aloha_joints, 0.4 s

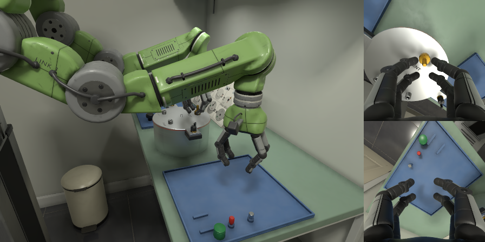R joints 12 -17 61 62 130 134 -6, 470 -280 148, 0 1 -100, -56 83 1, 39, tips 18 -28 147, 18 27 147, -18 28 146, -18 -28 146. L joints -15 13 26 70 127 140 -95, 541 77 149, 0 0 -100, 56 -83 0, 25, tips 18 21 147, 18 -20 147, -18 -18 146, -18 18 146. Torso joints 842. Base. Camera 141 -639 465, 39 83 -41, 90 -43 -1
[-0.255, 0.234, 0.450, 1.217, 2.208, 2.435, -1.655, 0.20, 0.018, 0.021, 0.147, 0.018, -0.020, 0.147, -0.018, -0.018, 0.146, -0.018, 0.018, 0.146, 0.212, -0.297, 1.064, 1.084, 2.277, 2.347, -0.101, 0.31, 0.018, -0.028, 0.147, 0.018, 0.027, 0.147, -0.018, 0.028, 0.146, -0.018, -0.028, 0.146, 0.842, 0.000, 0.000, 0.000]

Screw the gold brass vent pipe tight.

[-0.263, 0.357, 0.294, 1.243, 2.214, 2.427, -0.682, 0.19, 0.018, 0.021, 0.147, 0.018, -0.020, 0.147, -0.018, -0.021, 0.147, -0.018, 0.020, 0.146, 0.212, -0.298, 1.064, 1.084, 2.276, 2.347, -0.102, 0.31, 0.018, -0.027, 0.147, 0.018, 0.027, 0.147, -0.018, 0.027, 0.146, -0.018, -0.027, 0.146, 0.842, 0.000, 0.000, 0.000]
